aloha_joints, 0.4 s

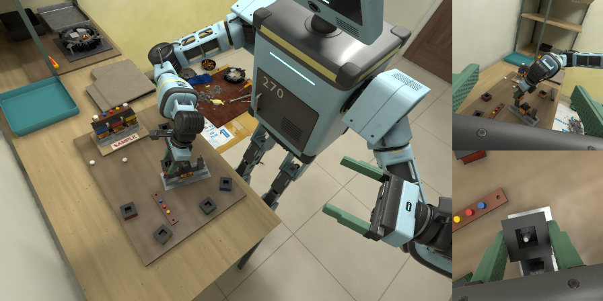R joints 76 30 -81 108 -133 94 92, 467 -123 937, 35 -11 -93, -30 -95 0, 46. L joints 27 51 30 120 -52 77 -29, 343 313 1305, 33 -94 -7, -94 -33 -1, 110. Torso joints 507. Base. Camera 683 326 1709, -44 -40 -81, -76 64 10
[0.470, 0.894, 0.524, 2.099, -0.910, 1.335, -0.503, 1.00, 1.318, 0.518, -1.413, 1.880, -2.319, 1.640, 1.603, 0.42, 0.507, 0.000, 0.000, 0.000]

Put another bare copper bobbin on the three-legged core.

[0.470, 0.894, 0.524, 2.099, -0.910, 1.336, -0.503, 1.00, 1.302, 0.516, -1.423, 1.871, -2.338, 1.624, 1.605, 0.32, 0.507, 0.000, 0.000, 0.000]
